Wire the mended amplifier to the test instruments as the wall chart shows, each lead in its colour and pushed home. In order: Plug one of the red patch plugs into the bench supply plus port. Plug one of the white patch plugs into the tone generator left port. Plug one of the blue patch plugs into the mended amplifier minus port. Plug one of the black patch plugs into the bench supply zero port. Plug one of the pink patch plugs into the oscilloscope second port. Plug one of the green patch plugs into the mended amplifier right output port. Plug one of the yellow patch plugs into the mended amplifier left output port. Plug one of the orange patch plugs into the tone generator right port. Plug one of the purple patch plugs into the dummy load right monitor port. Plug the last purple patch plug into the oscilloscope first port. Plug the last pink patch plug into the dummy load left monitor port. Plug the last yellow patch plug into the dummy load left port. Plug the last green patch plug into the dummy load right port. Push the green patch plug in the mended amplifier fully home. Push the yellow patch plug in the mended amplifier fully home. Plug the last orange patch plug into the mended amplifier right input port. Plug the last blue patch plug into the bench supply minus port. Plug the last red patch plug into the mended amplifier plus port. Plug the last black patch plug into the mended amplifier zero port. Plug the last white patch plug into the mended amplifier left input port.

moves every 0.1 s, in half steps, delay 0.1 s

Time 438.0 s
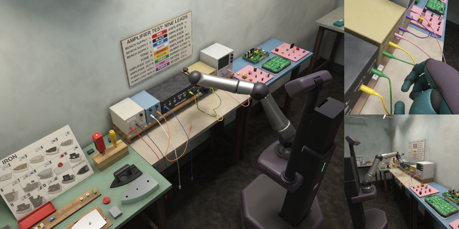C541 R523790636474595519575507566008t518531607i518563608m506543574r490541566l479540559e600747577

R531498524 B500514500
R532498526 B500514500
R531498524 B500515500
R536498526 B500515500
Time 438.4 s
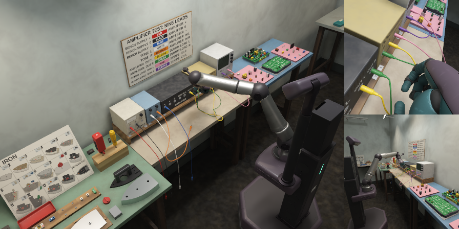C541 R523790636474595519575507566008t518531607i518563608m506543574r490541566l479540559e599746573

R536498528 B500515500
R536498528e522490511 B499516500
R536498530 B499516500
R536498530 B500516500
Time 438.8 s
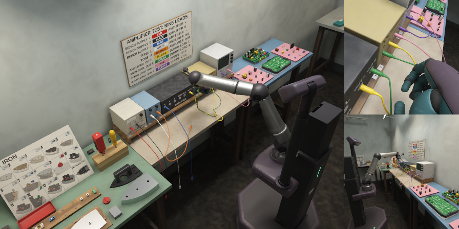C541 R523790636474595518575507566008t518531607i518563608m506543574r490541566l479540559e598744570

R536498532 B500516501
R538500529 B500517500
R538498529 B500517500
R538498529 B500518500
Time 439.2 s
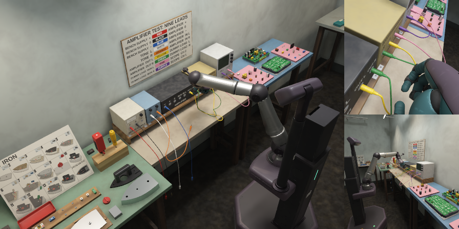C541 R523790636474595518575507566008t518531607i518563608m506543574r490541566l479540559e596742566

R538498531 B499518500
R538498531 B499518500
R541498533 B500517500
R541498533 B500517500
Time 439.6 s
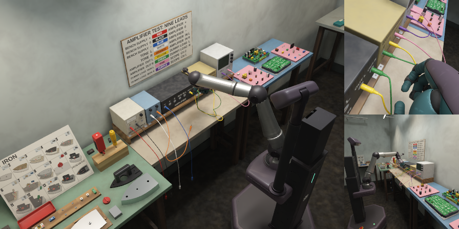C541 R523790636474595518575507566008t518531607i518563608m506543574r490541566l479540559e594741561

R541498533 B500518500
R540498531 B500518500
R540498531 B500518500
R541498533 B499518501
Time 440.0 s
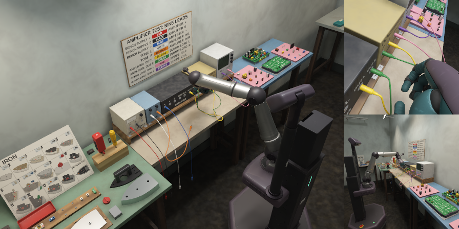C541 R523790636474595519575507566008t518531607i518563608m506543574r490541566l479540559e591740557

R541498533 B499518501
R540498531 B500518500
R541500533 B500518500
R541500533 B500518500
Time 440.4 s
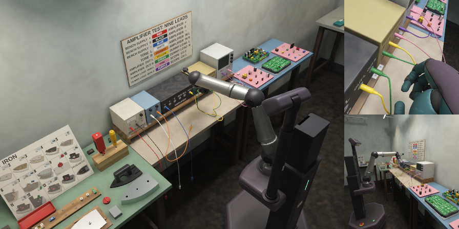C541 R523790636474595518575507566008t518531607i518563608m506543574r490541566l479540559e588739552

R540498531 B500518500
R541498533 B500518500
R538498531 B499518500
R538498531 B499517500
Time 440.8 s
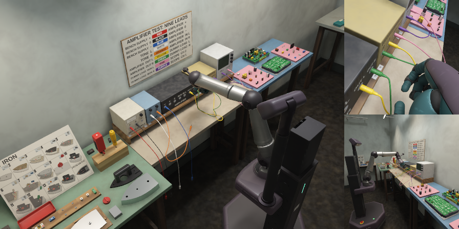C541 R523790636474595518575507566008t518531607i518563608m506543574r490541566l479540559e584739548

R538498529 B500517500
R538498531 B500517500
R538500531 B500517500
R538498529 B500516500
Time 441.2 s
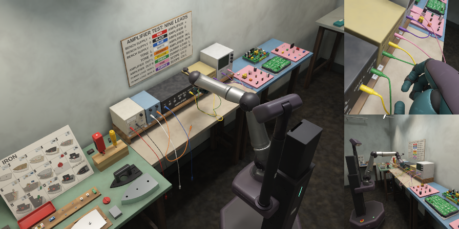C541 R523790636474595518575507566008t518531607i518563608m506543574r490541566l479540559e580738543

R536498530 B500516500
R536498530 B500516500
R534498528 B499516500
R534498528 B499515500
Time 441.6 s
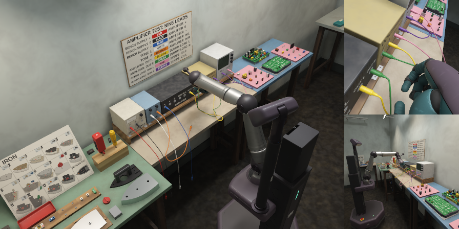C541 R523790636474595518575507566008t518531607i518563608m506543574r490541566l479540559e576738540

R534498526 B500515500
R534500526 B500515500
R532500526 B500514500
R531498524 B500514501
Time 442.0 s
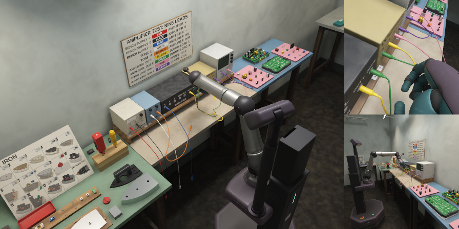C541 R523790636474595518575508566008t518531607i518563608m506543574r490541566l479540559e572738537

R531498524 B500513501
R529498522 B500513500
R529498520 B500512500
R527498521e510502513 B500512500
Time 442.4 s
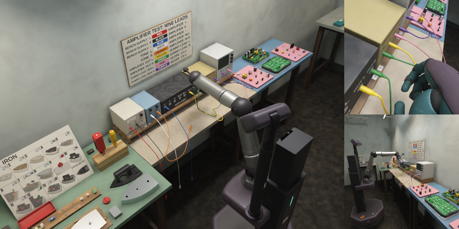C541 R523790637474595518575507566008t518531607i518563608m506543574r490541566l479540559e568739533

R527500521 B499511500
R525500519 B499511500
R525500519 B500511500
R520498518 B500510500
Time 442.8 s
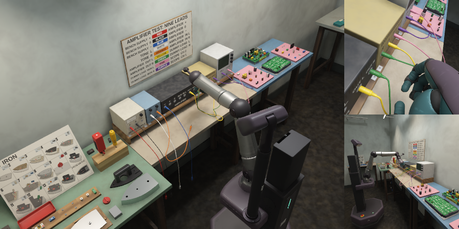C541 R524790637474595518575507566008t518531607i518563608m506543574r490541566l479540559e567739532

R520500518 B500509500
R522498515 B500508500
R520498514 B500508500
R518498514 B500508500
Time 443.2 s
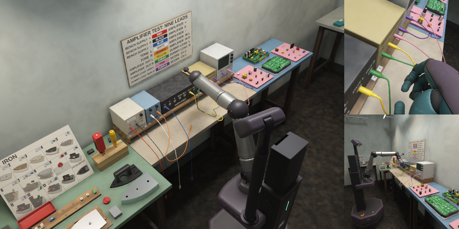C541 R524790637474595518575507566008t518531607i518563608m506543574r490541566l479540559e564739531

R518498512 B500507500
R516498512 B500506500
R515500510 B500506500
R513500508 B500506500
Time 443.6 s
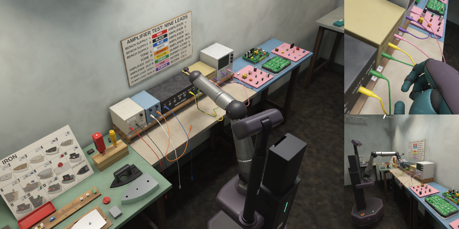C541 R524790637474595518575507566008t518531607i518563608m506543574r490541566l479540559e562739530

R511500507 B500505500
R511498507 B500504500
R511498507 B500503500
R509498505
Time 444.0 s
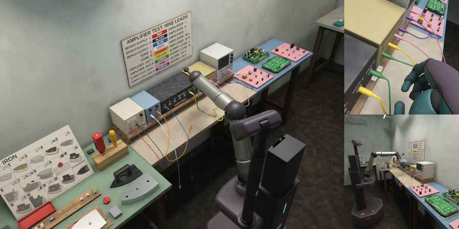C541 R524790637474595518575507566008t518531607i518563608m506543574r490541566l479540559e561740529

B500502500
R506498501
hold
hold
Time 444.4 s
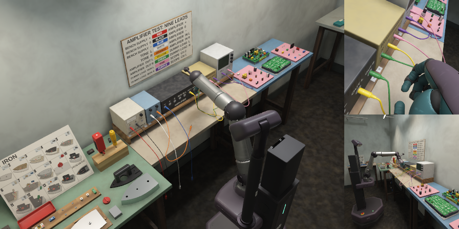C541 R524790637474595518575507566008t518531607i518563608m506543574r490541566l479540559e561740529

hold
R502500500
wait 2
R484504514507500491500
R465510529514500482500
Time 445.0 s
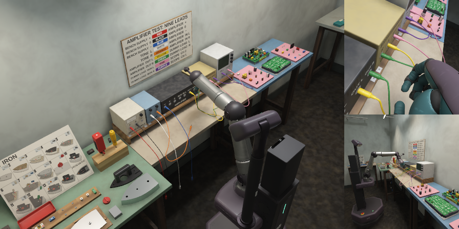C541 R524790637474595519575507566008t518531607i518563608m506543574r490541566l479540559e561740529

R455518538517502478500
R455522538515502478500
R464522533514502482500
R473524526510500487500
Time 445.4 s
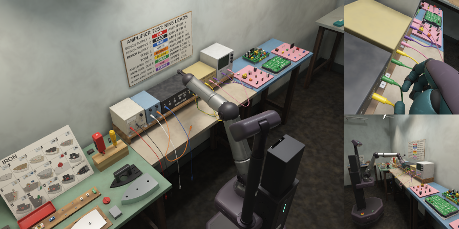C541 R518793643485595526575494566008t518531607i518563608m506543574r490541566l479540559e554743533

R480526519
R486528514
R491530511
R493528509
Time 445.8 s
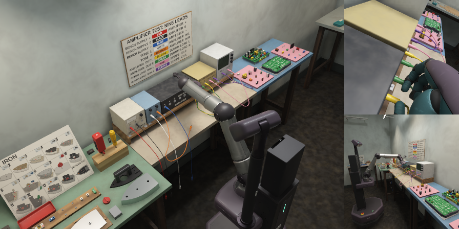C541 R515797647489595529575488566008t518531607i518563608m506543574r490541566l479540559e549747536

R497520504
hold
hold
hold
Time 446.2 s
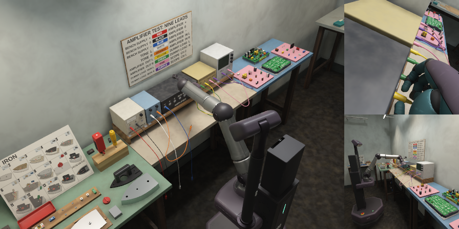C541 R514800648489595529575488565008t518531607i518563608m506543574r490541566l479540559e548748537

Rt500505500i501495500
hold
Ri501495500
Rt500497500i500495500
Ri500495500
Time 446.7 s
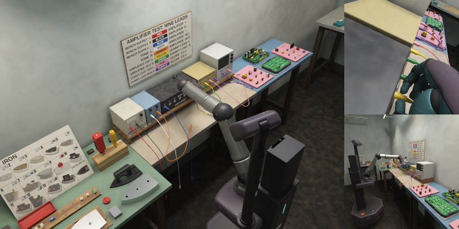C541 R514800648489595529575488566001t517534607i519558608m506543574r490541566l479540559e548748537

Rt500498500i500500499
Rt500503498i500499498m500500499r500500499
Rt501506497i501497497m500500497r500500497l500500498
Rt501507497i501495498
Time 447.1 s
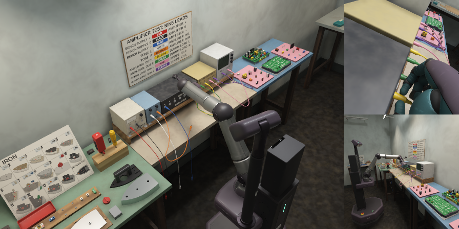C541 R514800648489595529575488566001t517533606i519556607m506543573r490541565l479540559e548748537

Rt500505498i501495498m500500497r500500497l501500497
Ri501494498m500500497r500500497
Rm500500497l501501498
Rt500505498i501493497m500500497r500500497l500500498
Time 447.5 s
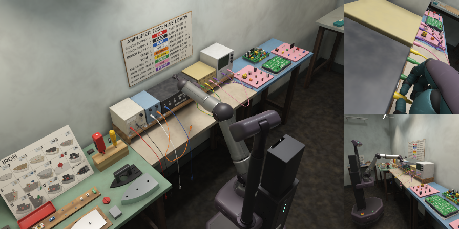C541 R514800648489595529575488566000t518535605i519555607m506543570r490541562l479540556e548748537

Rm500500497l500500498
Rm500500497r500501497l500500498
hold
Rm500501497r500501498l500501498
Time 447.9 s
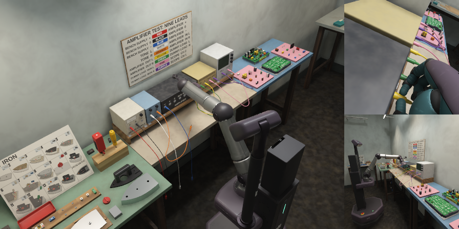C541 R514800648489595529575488565000t518535606i519555608m507544565r490541558l479540553e548748537

hold
hold
R500500500m500501499r499501499l500501499
R500500498
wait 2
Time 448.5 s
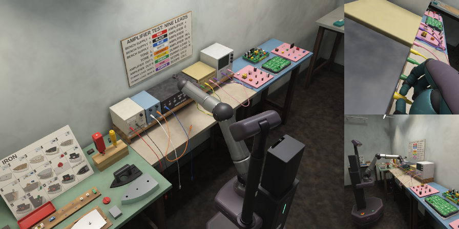C541 R514800648489595529575488565000t518535606i519555608m507545562r490542556l478542551e548748537

R496500501t501510496i502489493m500499501r500500501l500500501
R492500501t502517491i504483488m500499502
R488500502t502519489i503481485m500500501r500501500
R486500502t503519489i503479484l501500499
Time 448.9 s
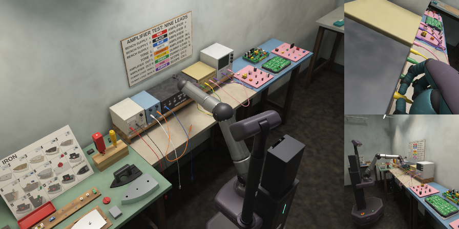C541 R514800648490595529575488565000t517536606i521555608m507544563r490542557l478542552e548748538

R488500504
R489498506m500500499r500500499
R488498504
R486500502
